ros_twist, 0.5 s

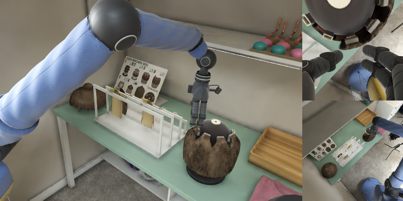R 390 -904 310, -7 4 -100, -99 -9 7, 35, tips 0 -30 177, 15 28 178, -15 28 178. Base. Camera -482 -799 850, 88 9 -47, 12 -99 5

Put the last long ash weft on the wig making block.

twist: {linear: {x: 0.031, y: 0.029, z: 0.000}, angular: {x: -0.02, y: 0.00, z: -0.18}}
gripper: {position: 0.044}
thumb: {thumb_x: 0.000, thumb_y: -0.009, thumb_z: -0.001}
index: {index_x: 0.000, index_y: 0.010, index_z: 0.000}
middle: {middle_x: 0.000, middle_y: 0.010, middle_z: 0.000}
cmd_vel: {linear: {x: 0.000, y: 0.000}, angular: {z: 0.000}}
